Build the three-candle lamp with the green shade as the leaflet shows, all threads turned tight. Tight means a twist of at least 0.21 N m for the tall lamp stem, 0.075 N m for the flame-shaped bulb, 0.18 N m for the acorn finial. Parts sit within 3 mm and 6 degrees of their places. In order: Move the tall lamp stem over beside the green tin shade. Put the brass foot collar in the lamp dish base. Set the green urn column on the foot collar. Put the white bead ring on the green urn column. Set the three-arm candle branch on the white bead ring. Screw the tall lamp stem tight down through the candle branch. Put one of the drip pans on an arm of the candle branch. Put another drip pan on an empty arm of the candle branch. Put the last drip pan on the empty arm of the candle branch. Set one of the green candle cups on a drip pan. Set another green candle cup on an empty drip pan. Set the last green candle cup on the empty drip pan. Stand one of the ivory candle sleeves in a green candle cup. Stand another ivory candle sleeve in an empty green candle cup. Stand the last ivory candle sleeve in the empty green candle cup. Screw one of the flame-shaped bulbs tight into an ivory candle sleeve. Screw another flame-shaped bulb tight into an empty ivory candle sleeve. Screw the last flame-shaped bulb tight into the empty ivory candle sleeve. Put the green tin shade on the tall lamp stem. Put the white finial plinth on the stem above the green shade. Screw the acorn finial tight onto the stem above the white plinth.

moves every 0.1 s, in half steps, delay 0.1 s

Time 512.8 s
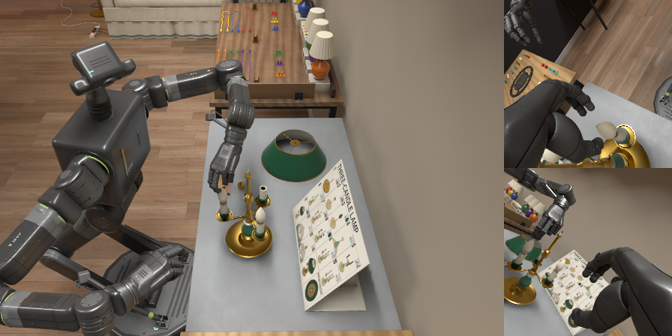C544 R452717385543576548551435557049t515515624i524579625m506578625r490540566l478539560e348710361 L475729470500600500548500588042t515481624i524424625m506424625r490459566l478461559e480689566

L496494563500490500500
L495502581500488500500
L495514595500484500500e458510594
L496528601500482500500e446512600
L495546604501482502500e436524603
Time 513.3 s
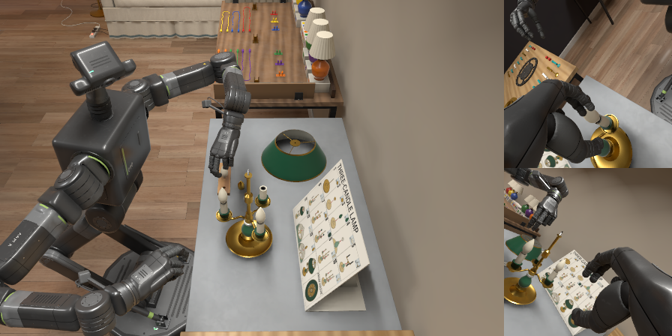C544 R452717385543576548551435557049t515515624i524579625m506578625r490540566l478539560e348710361 L474727487501600500539500592042t515481624i524424625m506424625r490460566l478461559e473690583

L493564605501484502500e428530596
L494582607501482502500
L495586604500482500500
L495590604500482500500
L494590607500482500500
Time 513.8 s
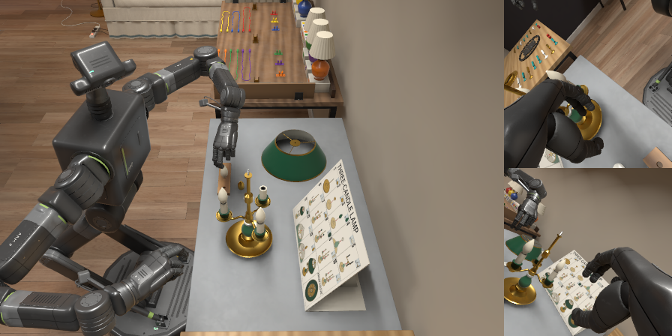C544 R452717385543576548551435557049t515515624i524579625m506578625r490540566l478539560e348710361 L473742511500600500524500597042t515481624i524424625m506424625r490460566l478461559e452698608

L494586602500484500500
L494584598501484502500
L497574585501486502500
L498558566502488499500
L501538545502492499500
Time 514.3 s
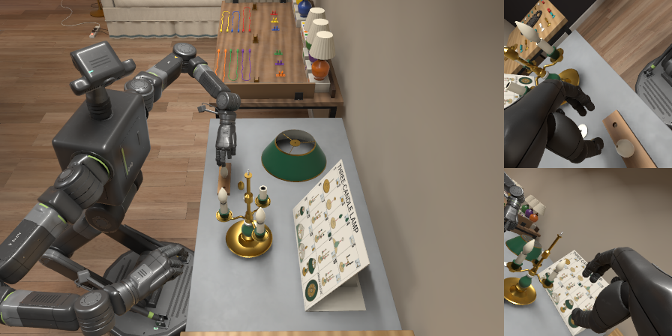C544 R452717385543576548551435557049t515515624i524579625m506578625r490540566l478539560e348710361 L471765538499600499509501600042t515481624i524424625m506424625r490460566l478461559e428702621

L501520524
L503508510
hold
hold
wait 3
L504500498
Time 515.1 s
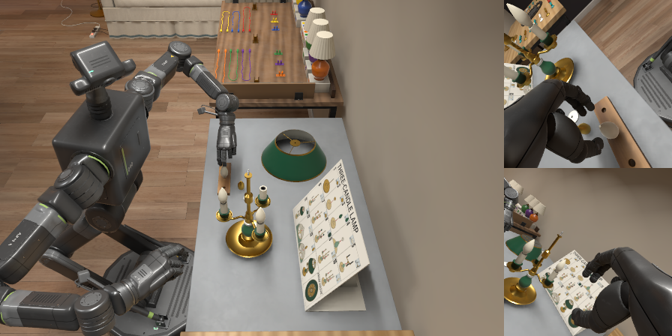C544 R452717385543576548551435557049t515515624i524579625m506578625r490540566l478539560e348710361 L470772546500600500505500600042t515481624i524424625m506424625r490460566l478461559e424701623

hold
hold
hold
L499502498
L499508498
L499520498
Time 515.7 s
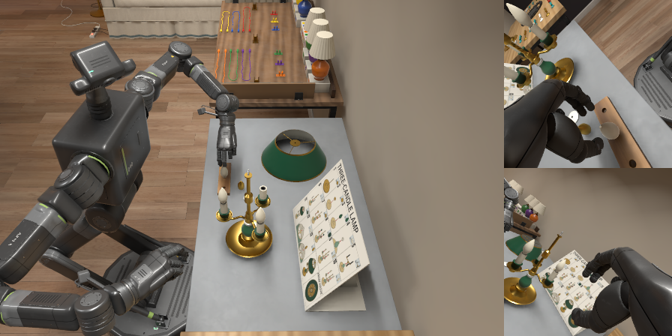C544 R452717385543576548551435557049t515515624i524579625m506578625r490540566l478539560e348710361 L470773546500600500505500600042t515481624i524424625m506424625r490460566l478461559e424701623

L500534500
L500546500
L501554502
L503550501
L502540499
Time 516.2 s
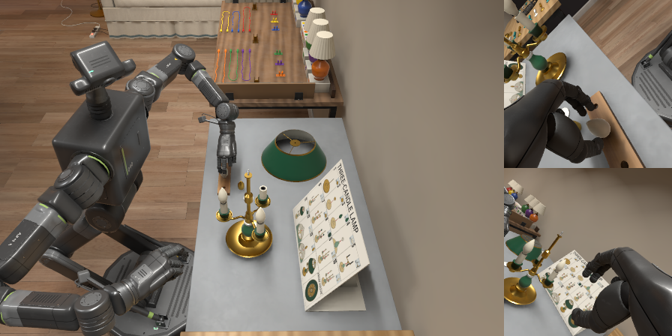C544 R452717385543576548551435557049t515515624i524579625m506578625r490540566l478539560e348710361 L470782546500600500505500600042t515481624i524424625m506424625r490460566l478461559e427704622

L500526500
L501514502
hold
hold
L502498499
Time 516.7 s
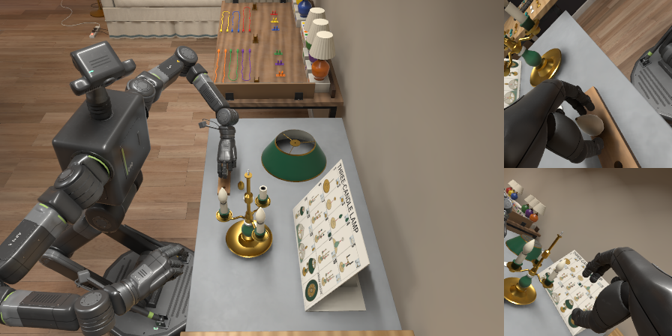C544 R452717385543576548551435557049t515515624i524579625m506578625r490540566l478539560e348710361 L470789546500600500505500600042t515481624i524424625m506424625r490460566l478461559e429706621

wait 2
Lt500495500i500505500m500505500
hold
Li500505500m500505500
L503500501500498500500t500496500i500505500m500505500
Li500505500m500505500
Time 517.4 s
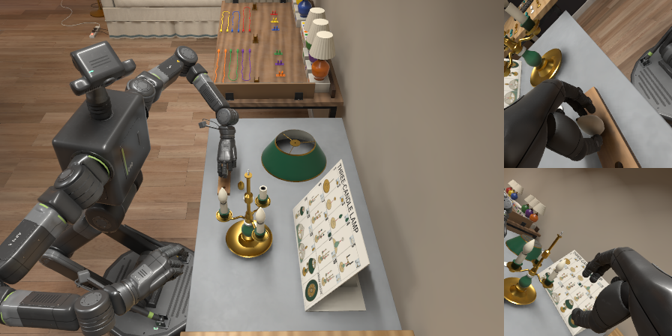C544 R452717385543576548551435557049t515515624i524579625m506578625r490540566l478539560e348710361 L470788545500600500505500600033t515477624i524429625m506429625r490460566l478461559e429706621

Lt500497500i500505500m500505500
Lt500496500i500505500m500505500
Lt500501500i500501500m500502500
Lt500496499i499502499m500501499
Lt500491498i499503499m500503499r500500497l501499498
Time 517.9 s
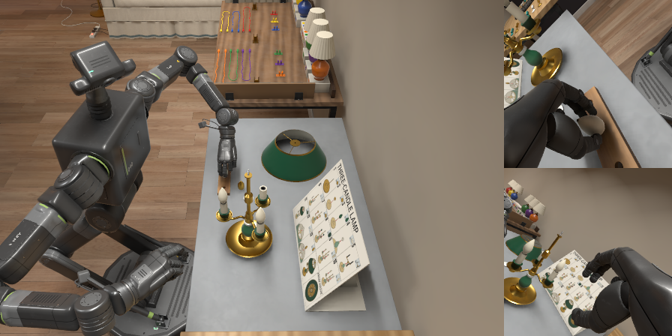C544 R452717385543576548551435557049t515515624i524579625m506578625r490540566l478539560e348710361 L470788545500600500504500600026t515476625i524435626m506435626r490460566l478461559e429706621

Lt501487497i499505499m500504498
Lr500500497l501499497
Li499507499m500506498r500500497
L500494500i499507498l500500498
L502486499r500500497l500500498
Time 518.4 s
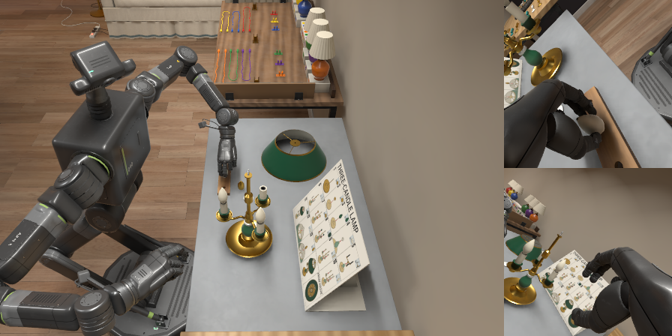C544 R452717385543576548551435557049t515515624i524579625m506578625r490540566l478539560e348710361 L470788545500600500504500600023t515473624i524435626m506435625r490460562l479460556e429706621

L503464501r500500497l500500498
L502438499
L504412495500496500500r500499497l500499498
L510392488500490500500
L518384475499476503500
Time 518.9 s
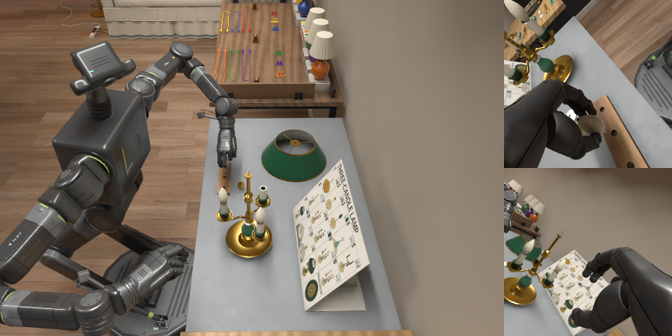C544 R452717385543576548551435557049t515515624i524579625m506578625r490540566l478539560e348710361 L471773545501600500502500600023t515474624i524435625m506435625r491459558l479459553e425703623

L529382460499462503500r499499499l500499498
L539382449500450500500
L544390441500442500500e548482484
L546406436498438501500r500498499
L548428435499438503500
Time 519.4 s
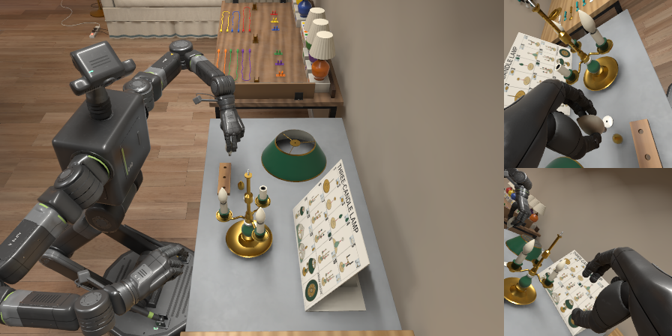C544 R452717385543576548551435557049t515515624i524579625m506578625r490540566l478539560e348710361 L479743533501600500462500593023t515474624i524435625m506435625r490458556l478458551e429699621

L545458434499438503500
L546480436500438500500
L546494436500438500500
L546498436500438500500
L546500436500436500500
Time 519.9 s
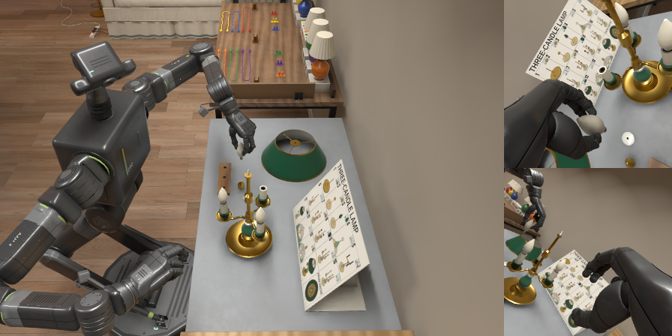C544 R452717385543576548551435557049t515515624i524579625m506578625r490540566l478539560e348710361 L491735516499600500419499559023t515474624i524435625m506435625r490457556l478458551e451695609

L546500436499438498500e586482400
L544500437499438498500
L544500437500438500500
L542502438500438500500
L541500440500442500500
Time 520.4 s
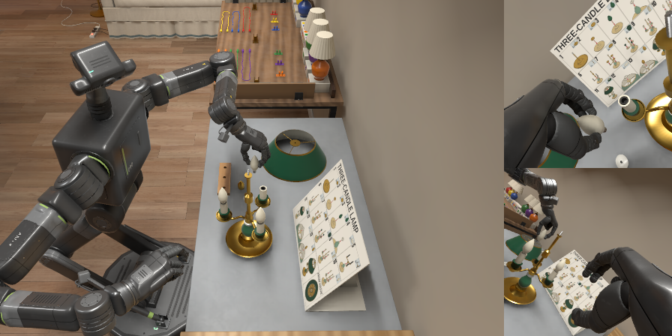C544 R452717385543576548551435557049t515515624i524579625m506578625r490540566l478539560e348710361 L503735499500600500400499506023t515474624i524435625m506435625r490457556l478458551e473691583

L535500450500450500500
L528500463500460500500e520490425
L516498478499476498500e510492454
L507498492499488498500
L504498498
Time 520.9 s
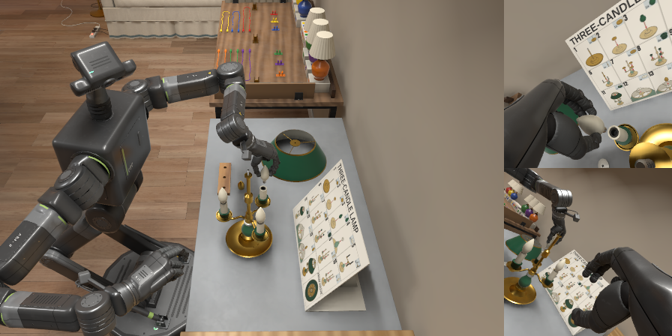C544 R452717385543576548551435557049t515515624i524579625m506578625r490540566l478539560e348710361 L510735488500600500404500472023t515474624i524435625m506435625r490457556l478458551e481690561

hold
hold
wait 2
L499500503
L498500505
hold
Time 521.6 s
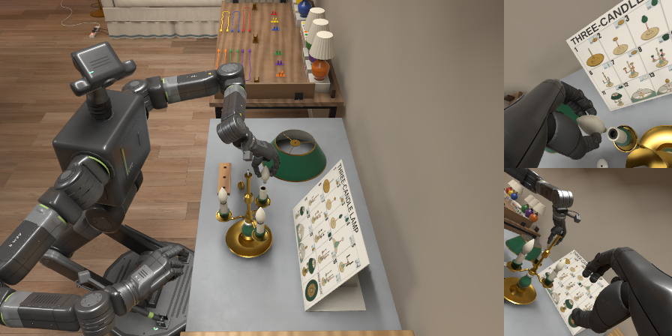C544 R452717385543576548551435557049t515515624i524579625m506578625r490540566l478539560e348710361 L510735488500600500405500470023t515474624i524435625m506435625r490457556l478458551e481690559

L497498504
hold
hold
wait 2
L499500498
L497502495498500501500
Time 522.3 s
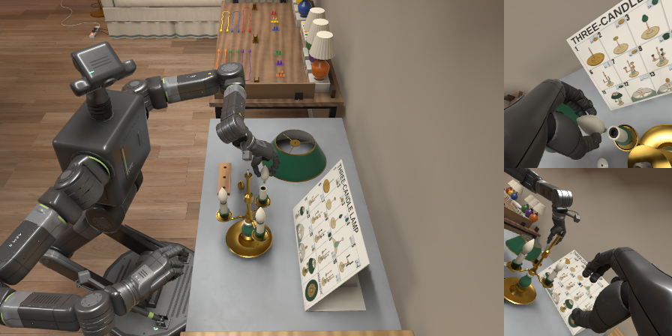C544 R452717385543576548551435557049t515515624i524579625m506578625r490540566l478539560e348710361 L510735488500600500405500470023t515474624i524435625m506435625r490457556l478458551e481690560

L495504496
L496506497
L496506497497500499500
L496508497
L497508499
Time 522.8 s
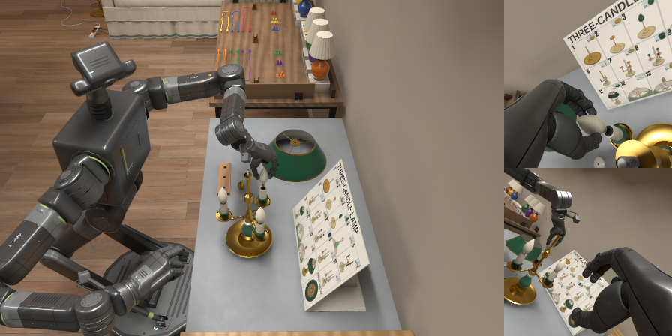C544 R452717385543576548551435557049t515515624i524579625m506578625r490540566l478539560e348710361 L509737486500600498405499470023t515474624i524435625m506435625r490457556l478458551e481691559

L499508498498500501500
L500506500
L501504502
L499504503
hold
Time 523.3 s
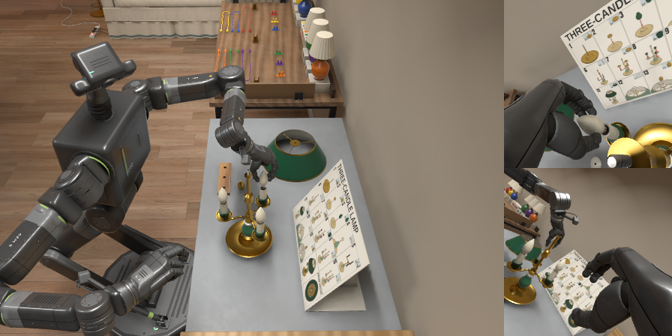C544 R452717385543576548551435557049t515515624i524579625m506578625r490540566l478539560e348710361 L509739485500600498405499470023t515474624i524435625m506435625r490457556l478458551e481692559

L499502503
L501502502
L501504502
hold
L499502503
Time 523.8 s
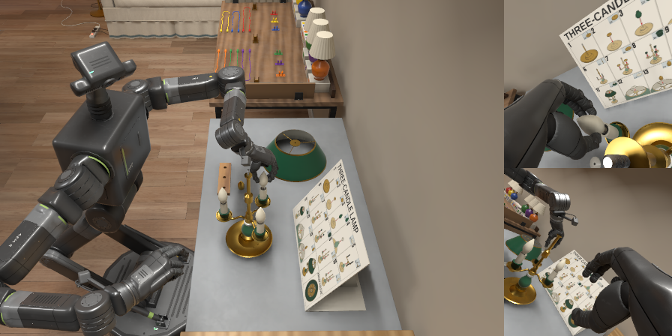C544 R452717385543576548551435557049t515515624i524579625m506578625r490540566l478539560e348710361 L509740485500600498405499470023t515474624i524435625m506435625r490457556l478458551e482693559

L499502503
L499502503
L501502502
L501502502
L499502503
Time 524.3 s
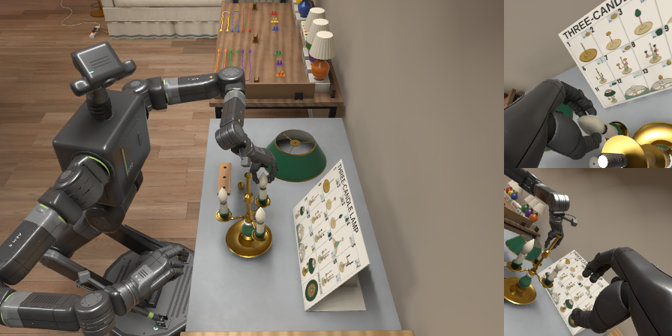C544 R452717385543576548551435557049t515515624i524579625m506578625r490540566l478539560e348710361 L509741485500600498405499470023t515474624i524436625m506436625r490457556l478458551e482693559

L499504503
hold
L501498502
hold
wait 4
L499500503500514500500
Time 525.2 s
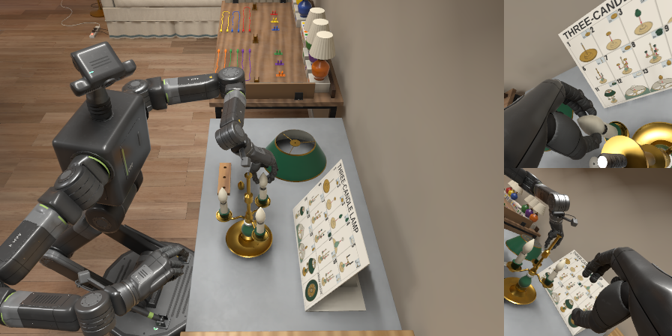C544 R452717385543576548551435557049t515515624i524579625m506578625r490540566l478539560e348710361 L509741485500600498405499470023t515474624i524436625m506436625r490457556l478458551e482694559

L499500503500532500500
L501500502500562500500
L501500502500588500500
L499500503498602501500e474506581
L499500503498606501500
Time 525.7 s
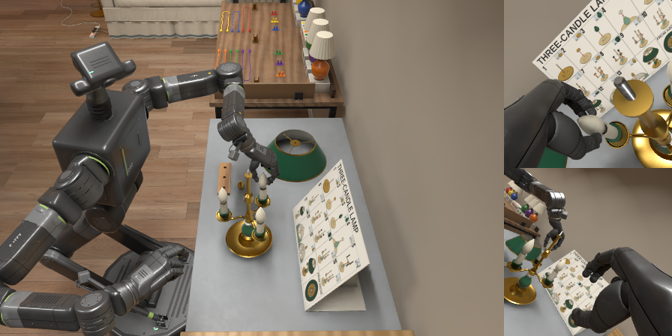C544 R452717385543576548551435557049t515515624i524579625m506578625r490540566l478539560e348710361 L509741485499600499401499511023t516474624i524436625m506436625r490457556l478458551e479695569

L501500502498600501500
L501500502498592501500e484502535
L501500502498590501500
L501500502500588500500
L501500502498590501500
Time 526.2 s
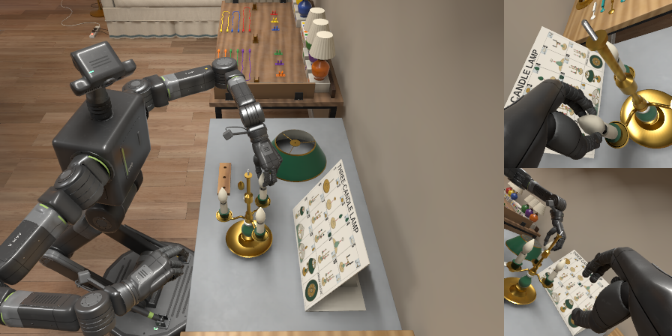C544 R452717385543576548551435557049t515515624i524579625m506578625r490540566l478539560e348710361 L509741485497600501452498588023t516474624i524435625m506436625r490457556l478458551e474696581

L501500502498594501500
L499500503498596501500t499489497
L499500503500600500500
L498500501500598500500
L498500501501566502500
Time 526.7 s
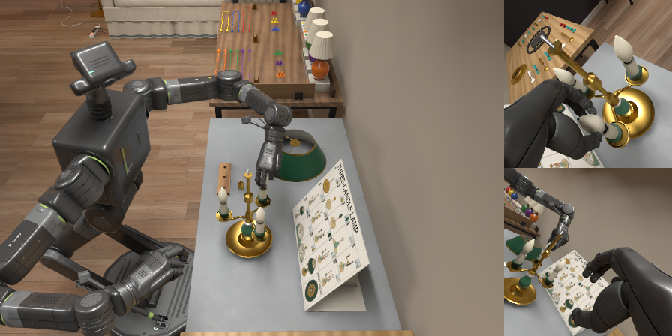C544 R452717385543576548551435557049t515515624i524579625m506578625r490540566l478539560e348710361 L509741485499600502535499594023t516473624i524435625m506436625r490457556l478458551e478703571

hold
hold
L499500503500500500500
hold
Lt499494499i500503499m500502499
L501500502500498500500t501500500i500499500m500501500
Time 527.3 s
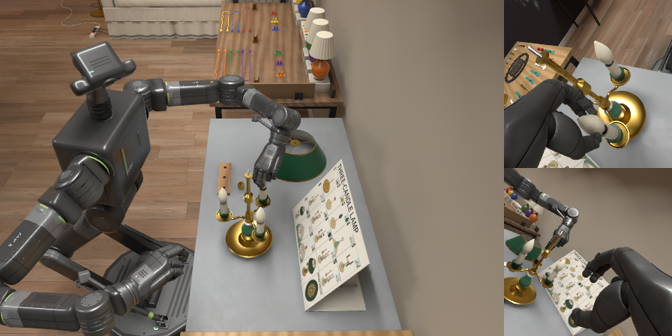C544 R452717385543576548551435557049t515515624i524579625m506578625r490540566l478539560e348710361 L509741485499600502553499585023t516473624i524435625m506436625r490457556l478458551e480704564

L499500503500490500500t500501500m500499500
L499500503499480498500t500501500i500498500m500498500
L498500505499458498500t500502500i500498500m500497500
L498500505499424498500t500503500i500497500m500497500e478492567
L497500504496404497500
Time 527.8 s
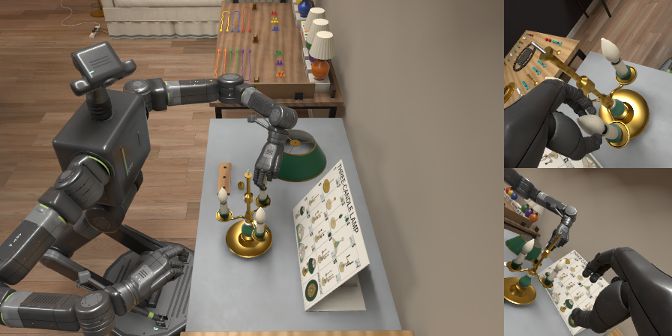C544 R452717385543576548551435557049t515515624i524579625m506578625r490540566l478539560e348710361 L509742485499600502539499592028t515476624i524432625m506433625r490457556l478458551e479704568

L496498502496404497500t500501500m500499500
L498498501497410499500t500499500
L500498500500410500500
L500498500500412500500i500499500
L500498500498410501500m500498500r500501502l500501501
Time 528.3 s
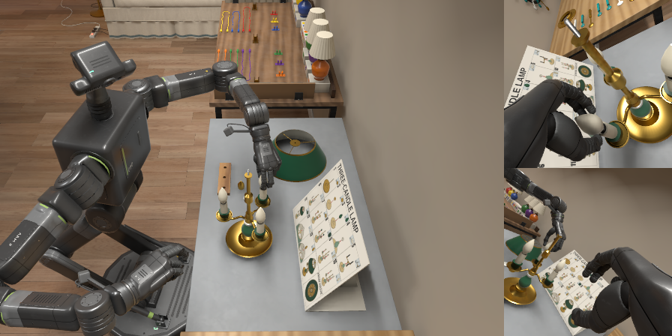C544 R452717385543576548551435557049t515515624i524579625m506578625r490540566l478539560e348710361 L508742485500600501457500591031t515477624i524430625m506431625r490457556l478458551e474699581

L500498500498404501500i500499500r500500503
L501500502500398500500t500501500r500501504l501502505
L503498501500392500500r500504504l501501504
L502498499500388500500r500502505l501501506e529488408
L502498499500384500500r500500504e526484394
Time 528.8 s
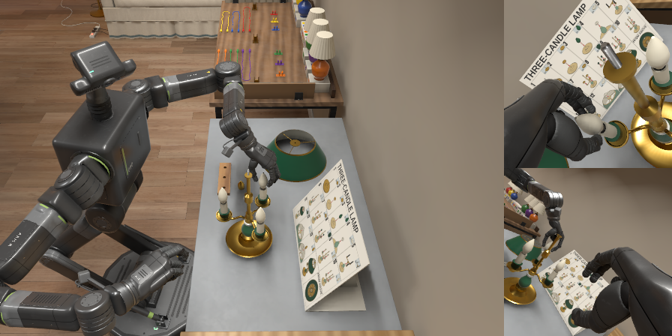C544 R452717385543576548551435557049t515515624i524579625m506578625r490540566l478539560e348710361 L508742485500600500403500525033t515477624i524429626m506429625r490459560l479460555e478696571

L501498502503390501500r500499503l500501504e517464394
L499498503503430501500r500500502l500500502e507464431
L499496503502472499500l500500501
Lr500501501
hold
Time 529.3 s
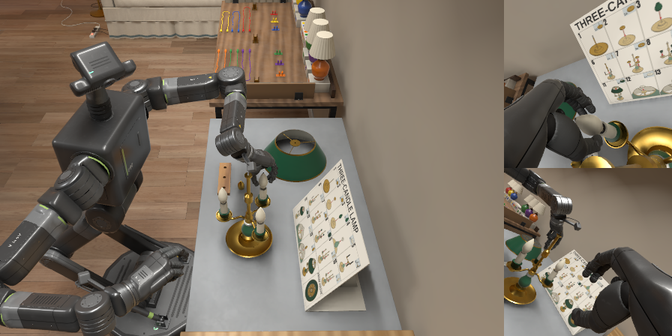C544 R452717385543576548551435557049t515515624i524579625m506578625r490540566l478539560e348710361 L509742485500600500411500454033t515477624i524429626m506429625r490459565l479461559e482690553

Lr500500501
L500500500501502502500t500496500i500505500m500505500
L501500502501504502500e499488498
L499498503499510503500t500496500e496476506
L499498503498518501500t500499500m500501500
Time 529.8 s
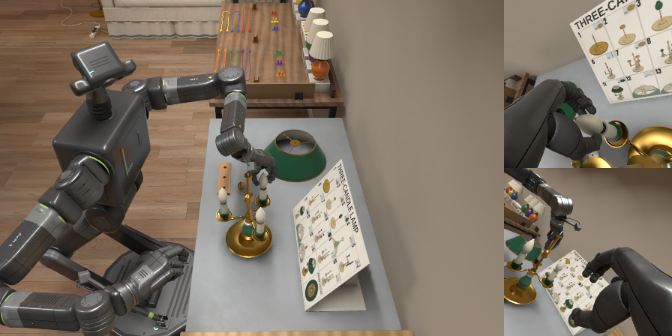C544 R452717385543576548551435557049t515515624i524579625m506578625r490540566l478539560e348710361 L509742485500600501411500455028t516475624i524433626m506432626r490460566l479461559e482689552

L499498503498544501500t500493499i499504499m500503499r500500498l500500499e493486535
L499500503500580500500t500488497i499506498m500506497r500500497l501500497e489508571
L499500503500606500500
L498500505498614501500t500488497i499507498m500507498r500500497l501499497
L500498504498610501500t500489498r500500497e472514586
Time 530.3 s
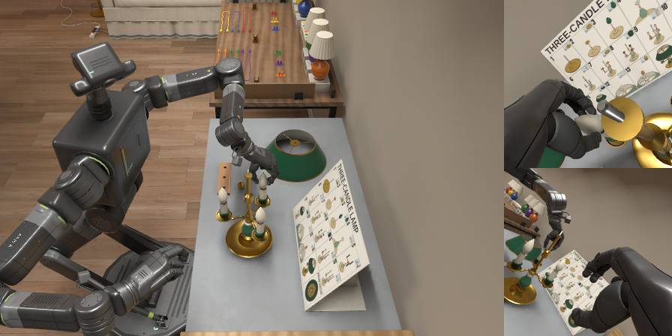C544 R452717385543576548551435557049t515515624i524579625m506578625r490540566l478539560e348710361 L509742485499600501400499506024t515473624i524434625m506433625r490460564l479461557e479688566

L500498504497602499500l500500498
L500498504497594499500t500490498r500500497l500500498
L502500504498588501500t500492498i499505499m500505498l500500498
L502500504498586501500t500494498r500499497l500499498
L502500504496586502500t500495499i499504500m500504499l500499498
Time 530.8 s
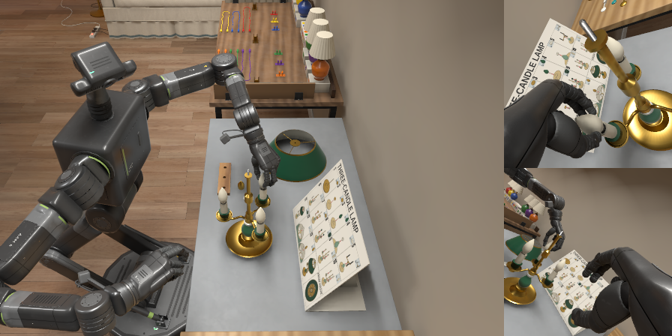C544 R452717385543576548551435557049t515515624i524579625m506578625r490540566l478539560e348710361 L508742485500600501443499582024t516473624i524434625m506433625r490460559l479460554e474693581

L501498502498586501500t500495499e512548476
L501498502498588501500r499499500e517568455
L501500502499596503500t499496499i500503499m500503499l500500501
L502502504499604503500t499496499r500499501
L501500502498582501500t499497499i500502499m500502499r500500502l500501502
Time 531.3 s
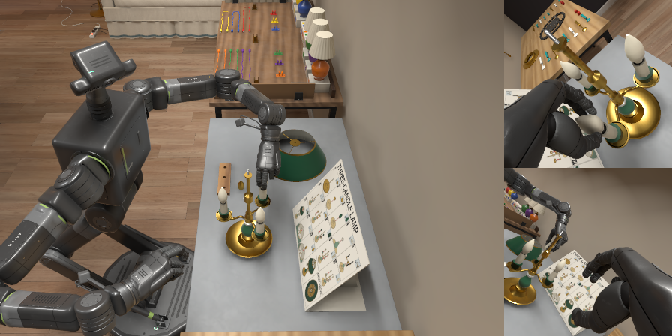C544 R452717385543576548551435557049t515515624i524579625m506578625r490540566l478539560e348710361 L509742485499600500520500598025t516474624i524434626m506433626r490458558l478459552e477705573

L500500500498538501500i499503499r500500502l501501502
Lt499495499
Lt499492498i499503499m500503499
Lt499490498i499505499m500504499r500500498l500499499
L501498502l500499498
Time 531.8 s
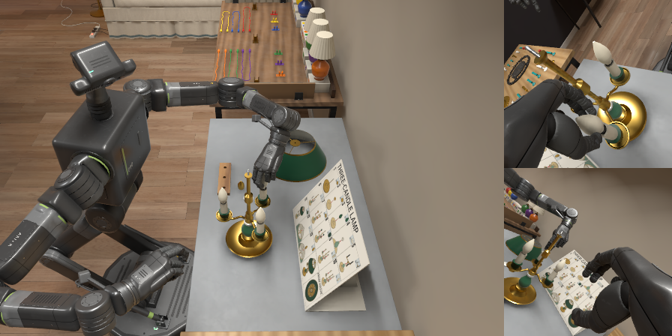C544 R452717385543576548551435557049t515515624i524579625m506578625r490540566l478539560e348710361 L509742485499600500554501584025t516474624i524434625m506433625r490458560l479460555e480706564

Lt499492498
Lt500496499i500502499m500502499r500499500l500501500
L501500502500496500500t500501500i500499500m500499500r500500502l500500501
L501500502501488497500t500501500
L499498503501478497500t500502500i500498500m500498500l500500501
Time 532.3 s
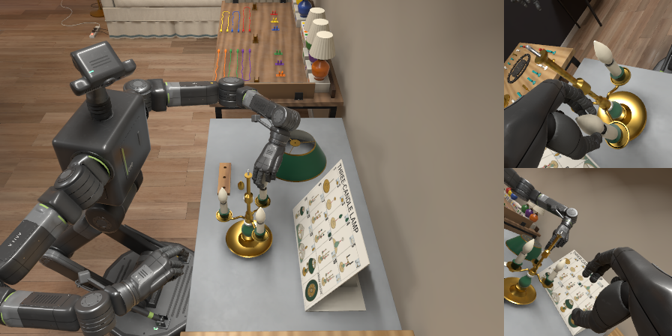C544 R452717385543576548551435557049t515515624i524579625m506578625r490540566l478539560e348710361 L509742485499600500552500586027t516475624i524433626m506433625r490458559l478459554e480706564

L497498504501450497500t500502500i500498500m500497500
L499500503500418500500t500502500i500498500
L497498504499402498500t500501500i500498500m500498500
L496496502499404498500i500498500r500500501l501500501
L498496501497408499500
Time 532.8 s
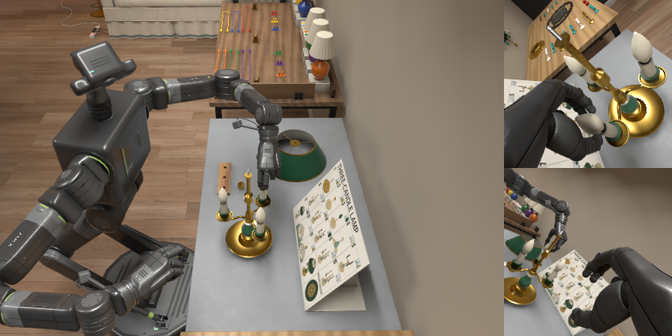C544 R452717385543576548551435557049t515515624i524579625m506578625r490540566l478539560e348710361 L509742486501600501493499600032t516477624i524430626m506429625r490458560l478460554e476705577

L500498500498408501500t499500500r500501503l501501502
L500500500498408501500r500502503l500501503
L500500500498404501500t499501500r500501503l500501503
L501498502500400500500r500500502
L503498501500394500500r500500502l500500502
